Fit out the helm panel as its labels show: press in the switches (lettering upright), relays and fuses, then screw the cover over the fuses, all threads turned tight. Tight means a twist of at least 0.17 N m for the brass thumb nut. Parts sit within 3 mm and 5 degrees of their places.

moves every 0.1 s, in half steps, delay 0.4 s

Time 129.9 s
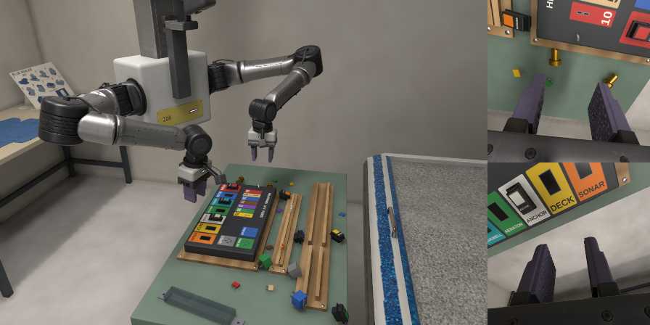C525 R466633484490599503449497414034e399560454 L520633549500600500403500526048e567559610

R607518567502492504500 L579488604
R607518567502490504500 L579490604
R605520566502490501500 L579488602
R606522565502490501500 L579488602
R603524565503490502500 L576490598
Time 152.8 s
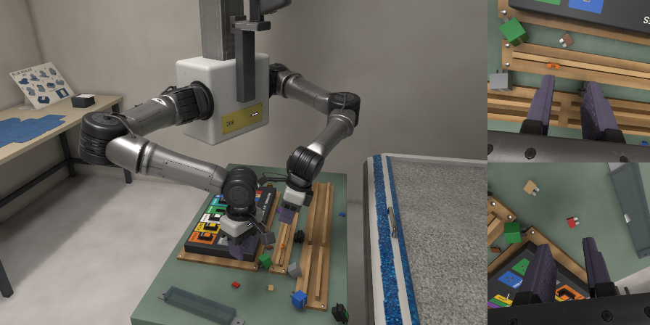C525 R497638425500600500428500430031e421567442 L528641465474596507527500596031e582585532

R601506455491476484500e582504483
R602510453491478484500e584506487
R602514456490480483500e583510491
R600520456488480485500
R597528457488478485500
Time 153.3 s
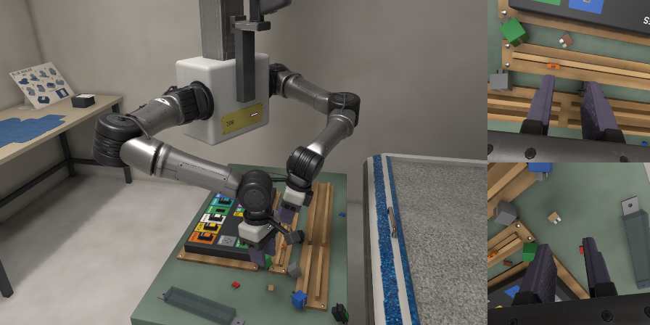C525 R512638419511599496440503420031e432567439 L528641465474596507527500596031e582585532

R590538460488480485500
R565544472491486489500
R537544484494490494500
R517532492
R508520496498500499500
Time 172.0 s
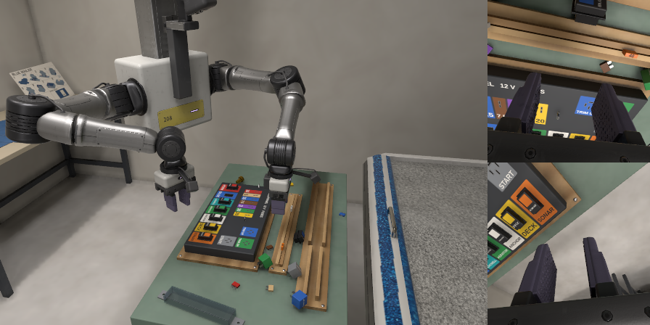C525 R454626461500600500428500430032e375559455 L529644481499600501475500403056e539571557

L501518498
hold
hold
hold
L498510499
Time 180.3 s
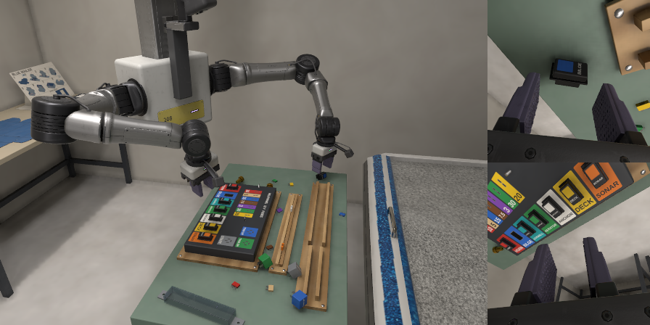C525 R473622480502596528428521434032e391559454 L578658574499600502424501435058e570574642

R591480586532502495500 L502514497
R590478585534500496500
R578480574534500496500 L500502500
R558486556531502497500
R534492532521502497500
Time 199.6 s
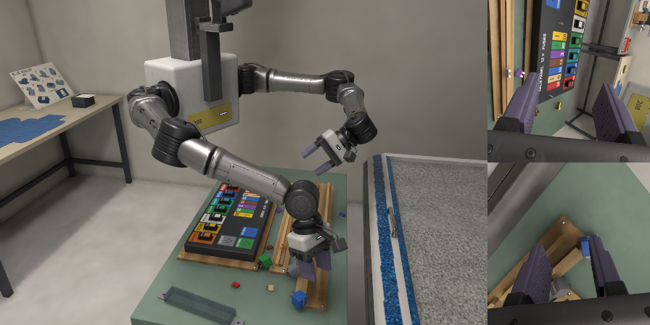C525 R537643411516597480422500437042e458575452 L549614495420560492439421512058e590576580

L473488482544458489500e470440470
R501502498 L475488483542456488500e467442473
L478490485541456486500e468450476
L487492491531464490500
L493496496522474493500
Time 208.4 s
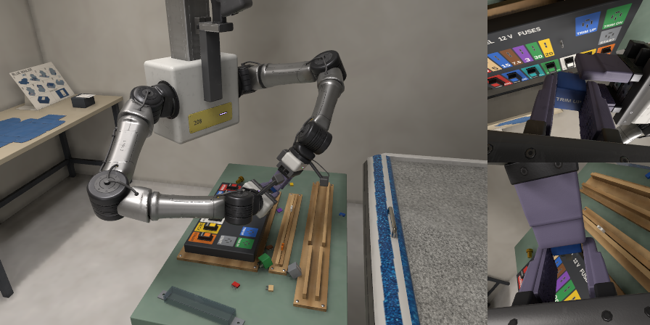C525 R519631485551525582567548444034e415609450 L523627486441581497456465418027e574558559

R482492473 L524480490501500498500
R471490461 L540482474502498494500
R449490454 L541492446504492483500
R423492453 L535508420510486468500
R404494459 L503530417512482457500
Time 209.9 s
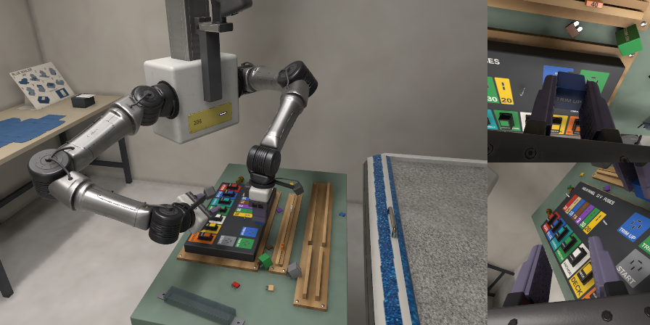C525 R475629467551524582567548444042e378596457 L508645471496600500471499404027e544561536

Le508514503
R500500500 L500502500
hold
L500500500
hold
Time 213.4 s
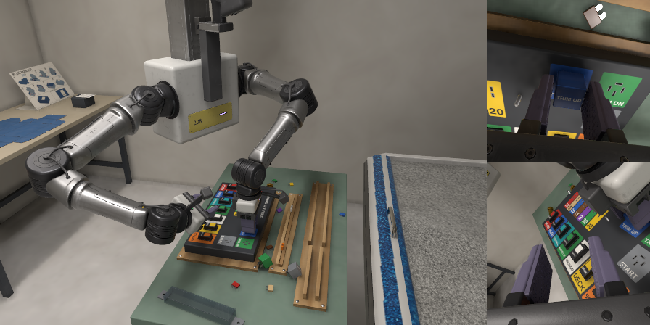C525 R474629467551524582567548444042e377595457 L503655475500600500474500404037e546575535

L500474500
L500458500
L500450500
L500452500
L502466501
hold
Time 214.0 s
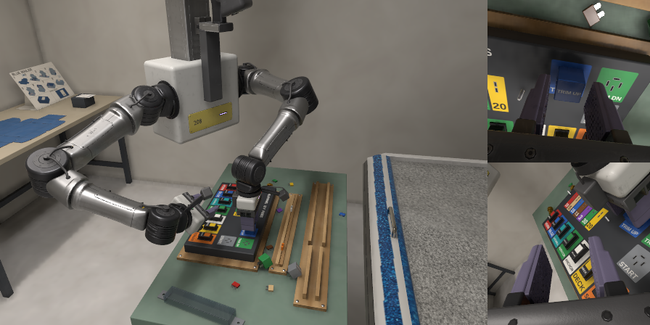C525 R474629467551524582567548444042e377595457 L503652475500600500474500404039e546572536

L500498500
hold
hold
B503502500
B514508500
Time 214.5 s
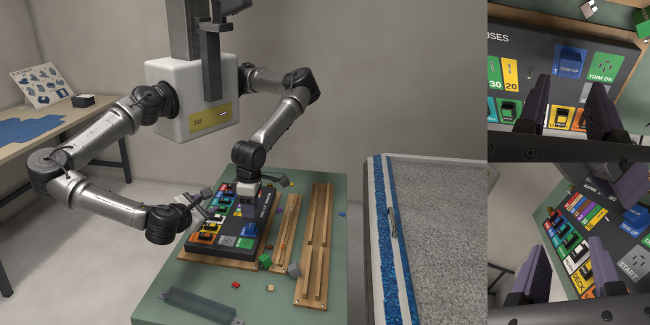C525 R474629467551524582567548444042e377595457 L503642475500600500474500404039e548566537

L503500499 B527516500
B538523500
B544526500
B543525499
B535521499
B522514500
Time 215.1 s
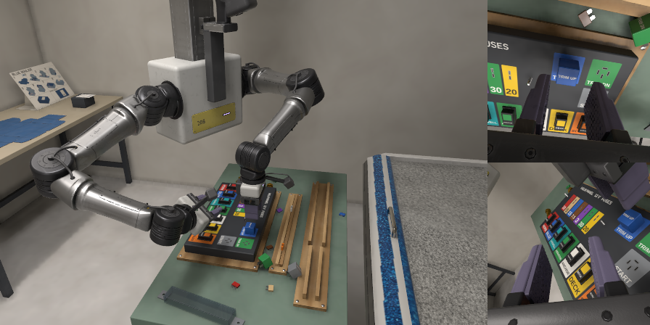C525 R479629465551525582567548444042e383595456 L508642473500600500474500404039e554566535

B508505500
R491502503499500502500
hold
hold
hold
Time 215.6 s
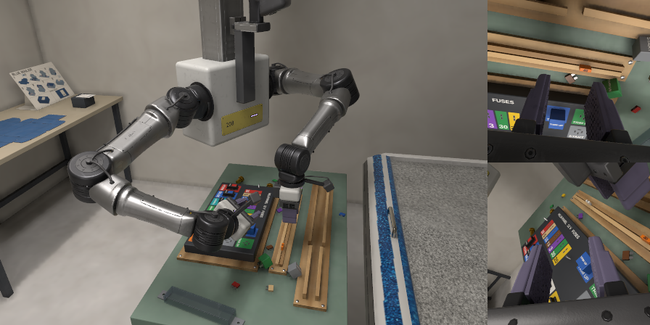C525 R504629459551524582568548444042e406595450 L533642467500600500474500404039e577566529

hold
hold
hold
hold
R503500499499500502500 L503500502500502500500
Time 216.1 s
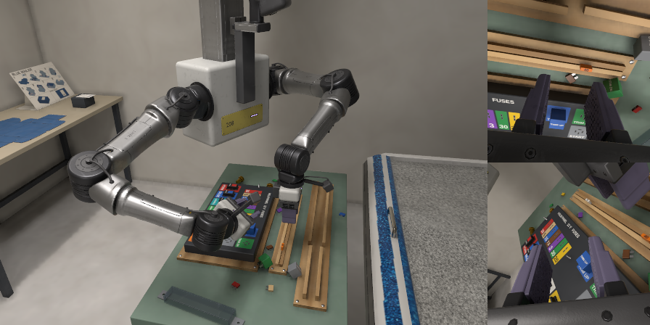C525 R503629459551525582567548443042e406595450 L532642467500600500473500404039e576566529

R507504497494496515500 L518496517500508500500
R513508495488494533500 L537490537500518500500
R535514487481492550500 L563486557500524500500
R552520480476492561500 L575482568500526500500
R563522475471494565500 L565484561500524500500
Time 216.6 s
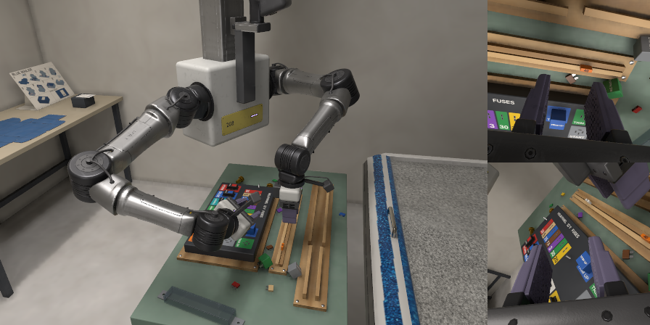C525 R503629459551526582567548443042e406595450 L532642467500600500473500404039e577566529

R565524472466498564500 L544490542502520501500
R565526469462502564500e622480469 L520496521502512501500
R566526467460504562500 L506498506
R564526466458506559500
R563528468453506555500
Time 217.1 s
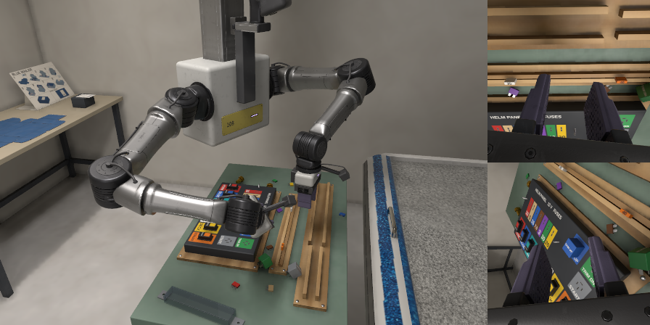C525 R513634455525560576544563436042e424596442 L547638482500600499454499411039e594560541

R560532468450508553500
R556534468448510549500
R546540468444508544500
R533544472443508541500
R513542480454506532500
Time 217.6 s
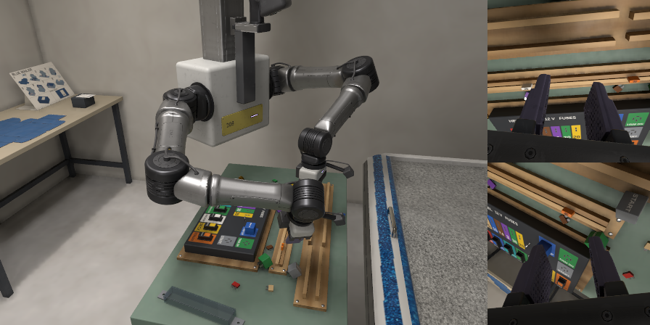C525 R531641446484587546507547412042e459590438 L550638484500600500449500414039e596560544

R493540488468504519500
R485532494483502510500
R487522498
R494512501
R497506501
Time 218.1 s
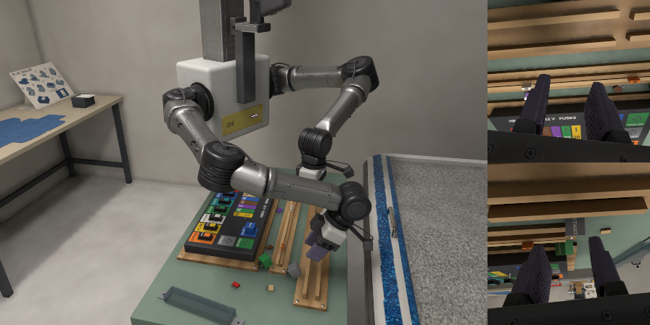C525 R542651438450587504489499401042e487588445 L550638485500600500449500414039e596560544

hold
hold
hold
R492504502
R482508502
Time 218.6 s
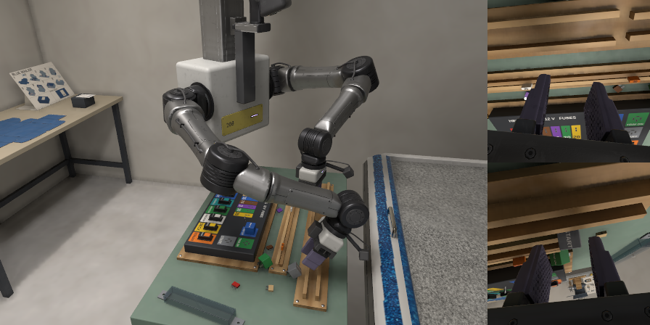C525 R540656437446584498489491401042e488590445 L550638484500600500449500414039e596560544

R474518502498498499500
R473524501
R480522501
R487518501
R491514499
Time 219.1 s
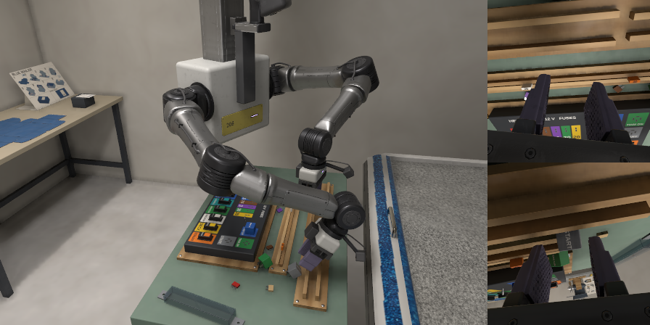C525 R537657438446584498489490401042e486591445 L550638484500600500449500414039e596560544

R494510498
hold
R500502500
R500500500500500500460
R500500500500500500460
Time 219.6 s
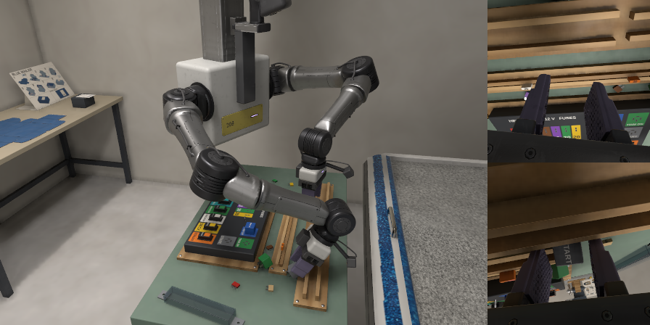C525 R533663438447585497489490401042e482593443 L550638484500600500449500414039e596560544

R500500500500500500460
hold
R500500500500500500466
hold
hold
hold
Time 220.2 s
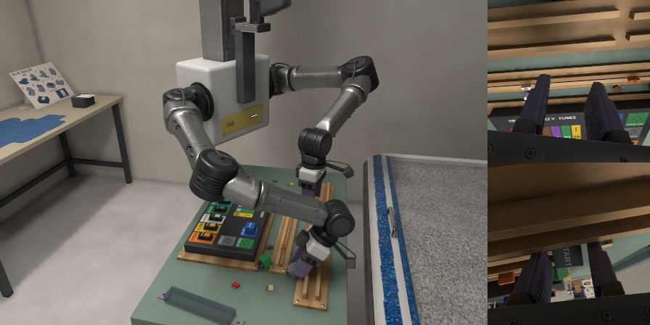C525 R532663438447585497489490401034e481593443 L550638484500600500449500414039e596560544

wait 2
R500488500
R499472502503500499500
R495456504511492495500e485470490
R488448507517484490500
R470446516528472483500
R451450530537460477500
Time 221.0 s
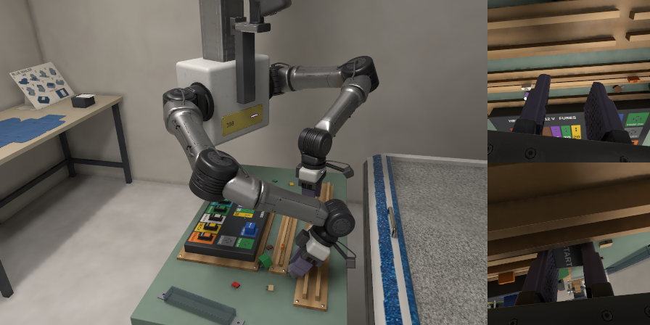C525 R532662438447585497489490401027e481593443 L550638484500600500449500414039e596560544

R438456535540456474500
R433464539539454471500
R430472539536454469500
R426478542532452466500
R426486542531452465500
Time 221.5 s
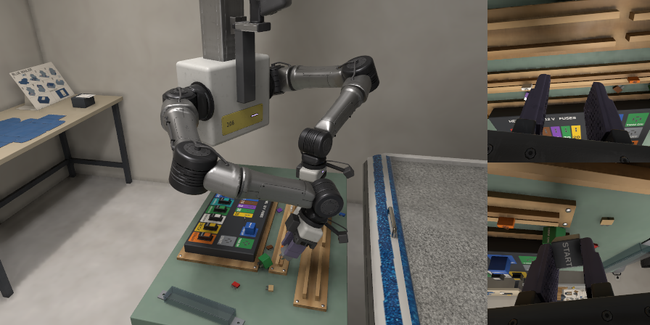C525 R526649442458590505511511401027e467585439 L550638484500600500449500414039e596560544

R426492542527452463500
R429496541524452461500
R433502539521452459500
R438514535518452459500
R447526532515456460500
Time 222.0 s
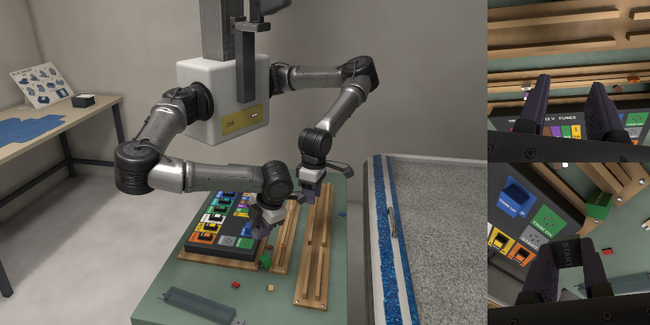C525 R507641452480596521558529424027e435584438 L550638484500600500449500414039e596560544

R464534521511466466500
R481536511506476477500
R495530504502488487500
R500520500501496496500
R501510498
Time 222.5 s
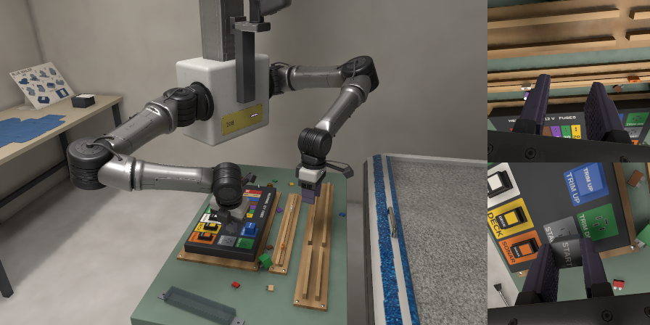C525 R489644463505593536592510463027e407585448 L550638484500600500449500414039e596560544

R501504498
R500502500
hold
hold
hold
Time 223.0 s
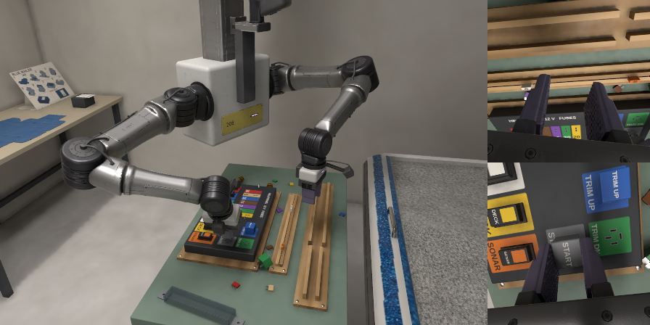C525 R487651464511591540597500474027e403586450 L550638484500600500449500414039e596560544

R500504500
R500508500
R499510502499500502500
R499510502
R500510500
R500512500500500500500
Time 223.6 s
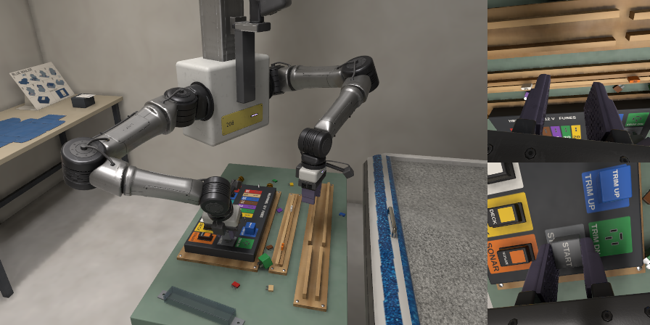C525 R487652464511591539597500474027e403586450 L550638484500600500449500414039e596560544

R499516502
R499520502
R498524503
R498530503
R498530503
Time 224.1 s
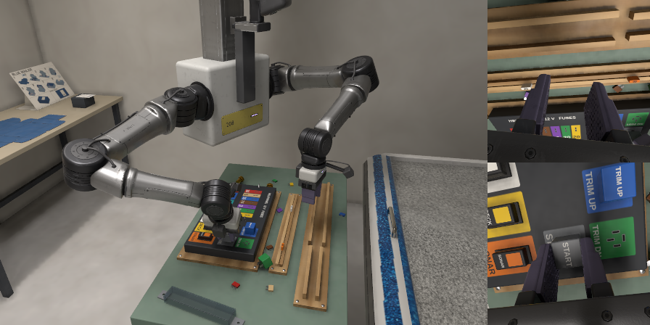C525 R487654464511591539597500474027e404587450 L550638484500600500449500414039e596560544

R498530503
R498532503
R498530503
R498520503
R499510502
R499504502
R499500502
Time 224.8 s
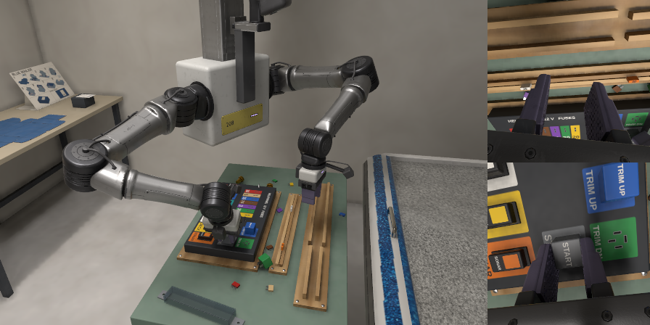C525 R487655464511591540597500474027e404587450 L550638484500600500449500414039e596560544

R500498500
hold
hold
R500498500500500500512
hold
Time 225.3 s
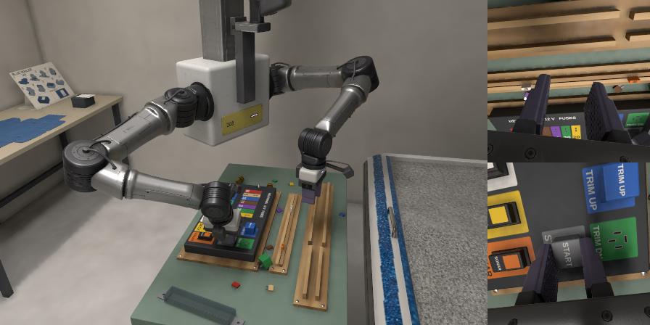C525 R487655464511591539597500474027e404588450 L550638484500600500449500414039e596560544

hold
hold
hold
hold
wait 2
R500494500 L510500510
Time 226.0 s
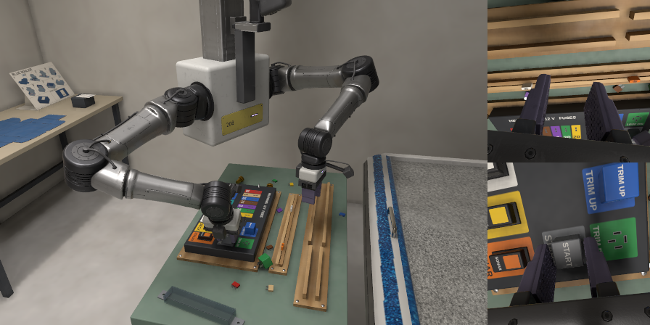C525 R487655464511592539597500474037e404587450 L550638484500600500449500414039e596560544

R500484500 L528500526
R503470499498504503500e498486499 L540500537
R508460498493512507500e502482497 L541500540
R522458493484522513500 L529500529
R541468486474536521500 L514500512
R558480482468544522500
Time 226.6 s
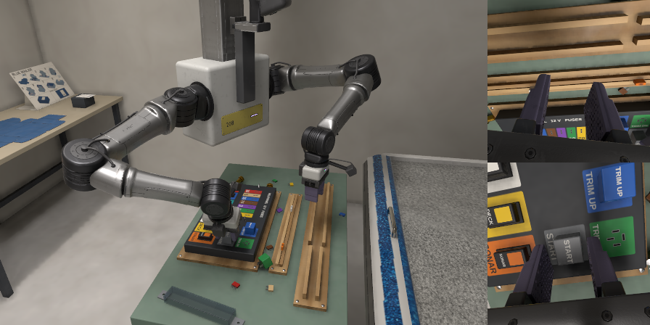C525 R486652464510592539596500474039e403587450 L554638488500600500449500414039e599559547

R569490479467546521500
R571500481464548517500
R569508479462550513500
R565516476462550510500e598506477
R560526475462548506500e595510485
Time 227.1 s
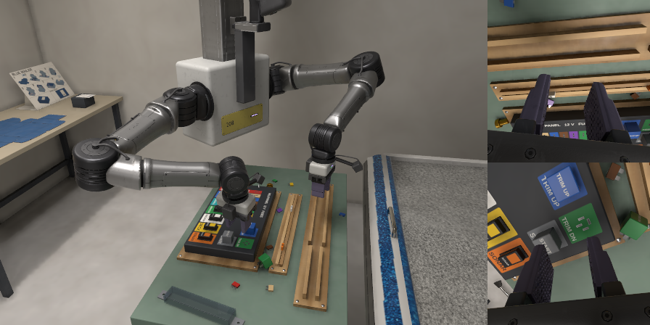C525 R497644461504599516584506446039e413585445 L559638493500600500449500414039e604558553

R547532476466540504500
R525536481474530502500
R507532486486518500500
R500522493
R498514496
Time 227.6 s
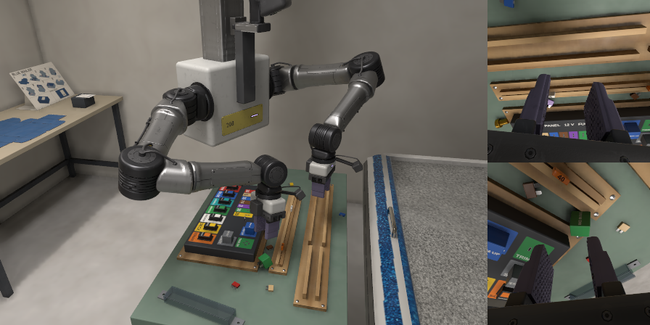C525 R515648455493598481551487415039e440587438 L559638493500600500449500414039e604558552

R498508499500500500500
hold
hold
hold
R498508499
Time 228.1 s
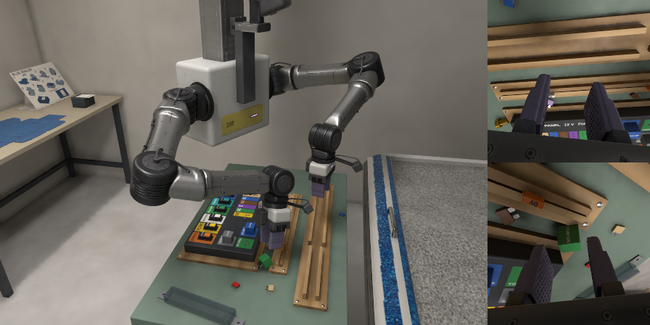C525 R517654452490596473541480411039e447591438 L559638493500600500449500414039e604558552

R498518496
R496528492
R497532491498500499500
R496528492
R496522495500500500500
R499516494
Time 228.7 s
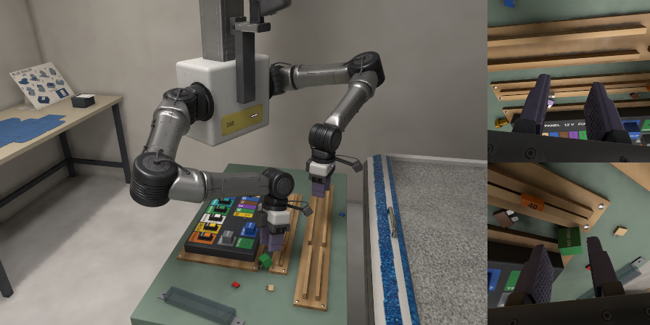C525 R517656452490596473541480411039e446592438 L559638493500600500449500414039e604558552

R499510497
R500506500
R500502500
hold
R500500500500500500461
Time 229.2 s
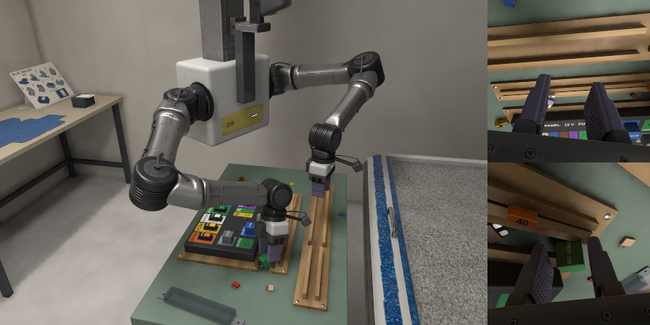C525 R516663450490596473541479411039e446595438 L559638493500600500449500414039e604558552

hold
hold
hold
hold
hold
hold
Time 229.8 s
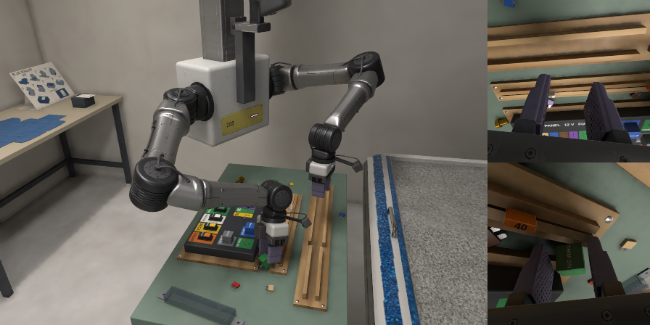C525 R516664449490596473541479411037e446596439 L559638493500600500449500414039e604558552

hold
R500486500
R498470499503500499500
R491452496512500496500 L500500500
R475440490523500491500
R442442478539500488500
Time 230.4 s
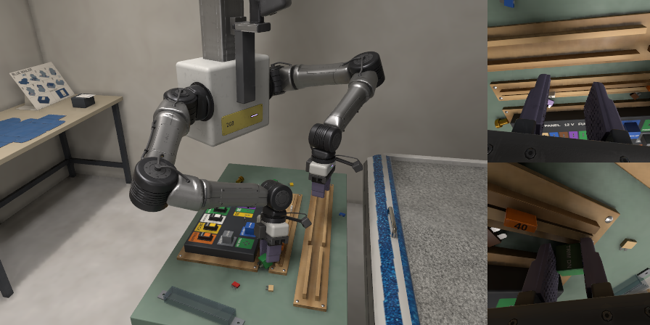C525 R516664450490596473541479411027e446596439 L559638493500600500449500414039e604558552

R411452467554500484500
R395468458562500479500
R389486457564500480500
R391506458564500480500
R402522460561500478500
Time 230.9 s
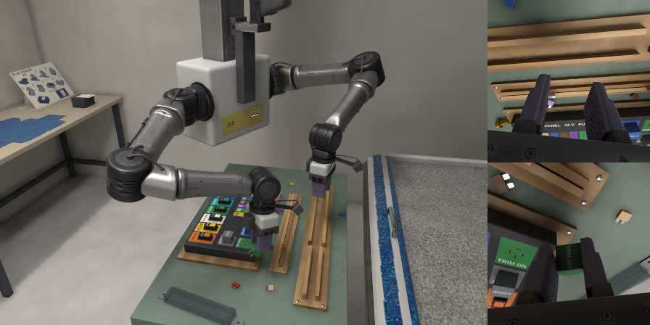C525 R507650446497600496540498409027e432589439 L559638493500600500449500414039e604558553

R431538473548500482500
R465544488531500490500e507512497
R489538498515498496500
R500524500
R500512500
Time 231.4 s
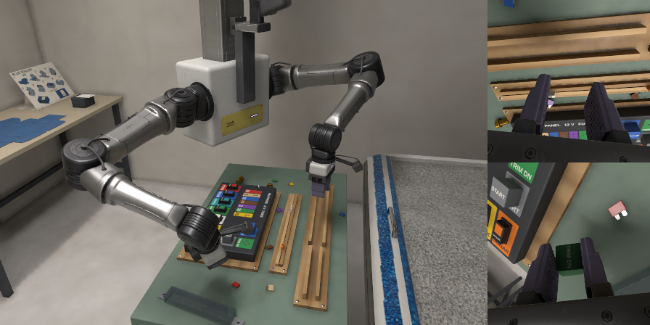C525 R478650434516584552543541420027e404586449 L559638493500600500449500414039e604558553

hold
R500502500
hold
hold
hold
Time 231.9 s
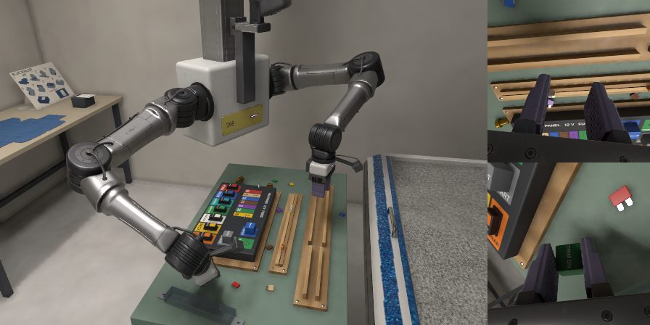C525 R476658434518578560546548425027e406589449 L559638493500600500449500414039e604558553

R502504501
R502508501
R500512500502500501500
R500514500
R500512500
R500506500
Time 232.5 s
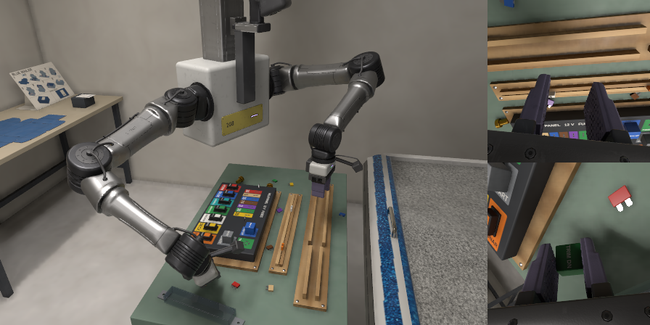C525 R476658434518578560546548425027e406589448 L559638493500600500449500414039e604558553

R500502500
hold
hold
R500500500500500500515
hold
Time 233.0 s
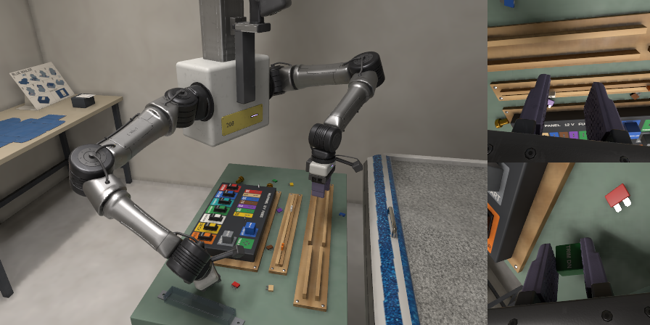C525 R476661434517578561545548425027e407590448 L559638493500600500449500414039e604558553

hold
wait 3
R498494496
R496484488
R497476483497496505500
R500476483490490515500 L500500500
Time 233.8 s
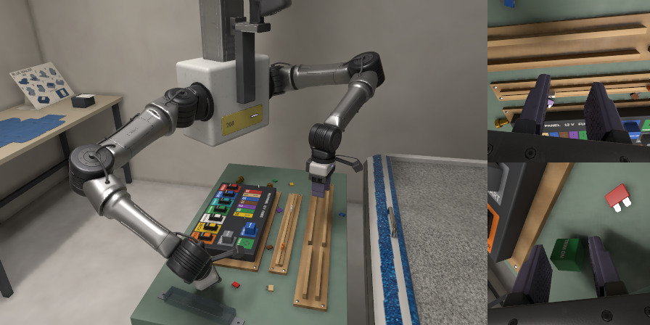C525 R476661434517578561545548425042e407590448 L559638493500600500449500414039e604558553

R508478488481480531495
R518480498474472545500
R528482505470468552500
R529486507469466554500
R519494508470470547500e572494476
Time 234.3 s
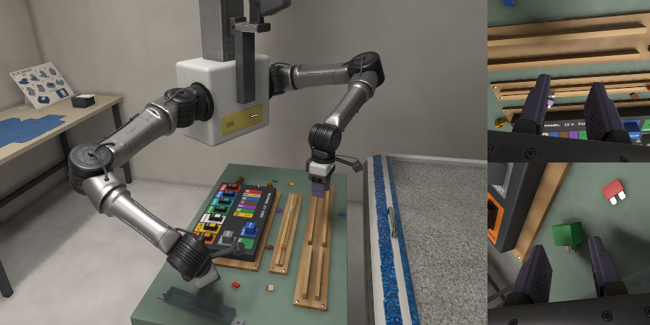C525 R475657431511580558546548425042e408589447 L559638493500600500449500414039e604558553

R506504506478478536500
R495510504488486521500
R491514506
R491512506499498502500
R496508502
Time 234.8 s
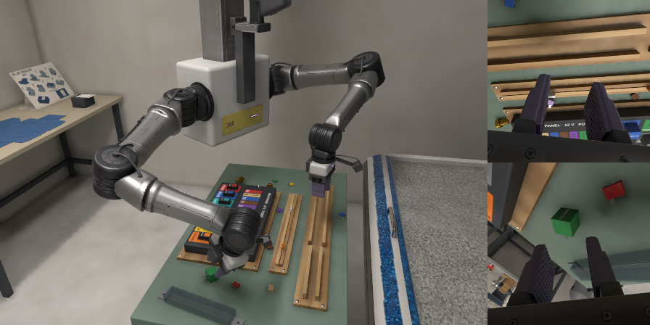C525 R481653431459586530545548425037e426588441 L559638493500600500449500414039e604558553

hold
hold
hold
hold
R499470502 L500484500
